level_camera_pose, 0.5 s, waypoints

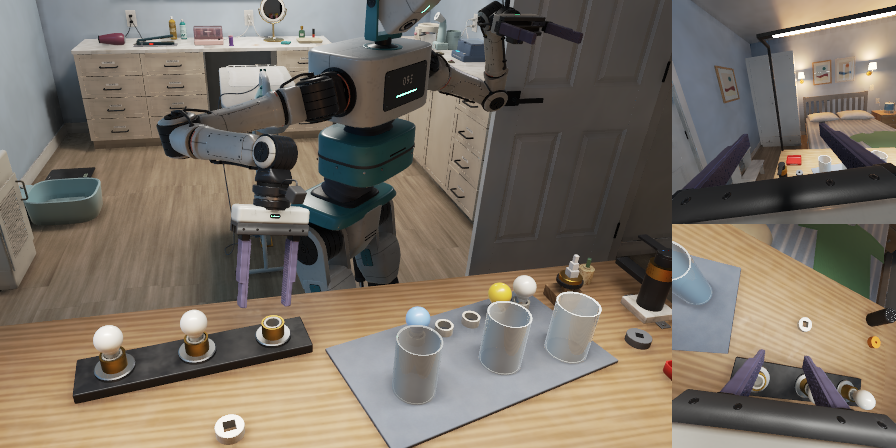R -116 567 764, -7 92 -38, -90 -22 -37, 70. L 527 200 1326, 35 7 -93, -93 -3 -35, 128. Base. Camera 735, 1 48 88, 100 -2 0
R471642441493592462410478463070 L632550581535507407407497465128 B500500500

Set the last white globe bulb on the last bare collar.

R522640448511591461440474424070
